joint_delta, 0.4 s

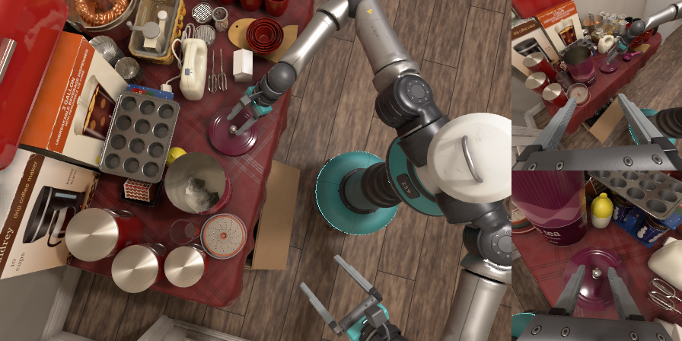R joints 105 109 -118 128 -121 46 30, 358 -394 93, 64 0 -77, 0 -100 0, 43. L joints 78 43 -34 108 -71 90 -17, 382 52 368, 14 -74 -66, -99 -12 -7, 80. Torso joints 140. Camera 447 -111 1100, -7 -13 -99, -87 50 0

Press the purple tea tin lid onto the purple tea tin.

R484453428451429422559500
